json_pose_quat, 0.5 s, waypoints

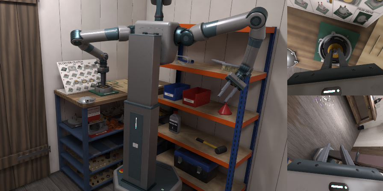R 15 -530 1044, -64 30 -71, -31 74 60, 42. L 74 564 931, 1 0 -100, 97 22 1, 21. Base. Camera -1506 -943 1470, 80 54 -28, 57 -82 4
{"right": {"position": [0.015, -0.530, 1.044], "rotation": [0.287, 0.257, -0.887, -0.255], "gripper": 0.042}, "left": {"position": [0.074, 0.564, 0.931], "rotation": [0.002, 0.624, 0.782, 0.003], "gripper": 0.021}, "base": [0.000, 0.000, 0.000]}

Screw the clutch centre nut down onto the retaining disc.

{"right": {"position": [0.016, -0.530, 1.044], "gripper": 0.043}, "left": {"position": [0.073, 0.563, 0.930], "rotation": [0.001, 0.965, 0.264, 0.001], "gripper": 0.000}, "base": [0.000, 0.000, -0.001]}
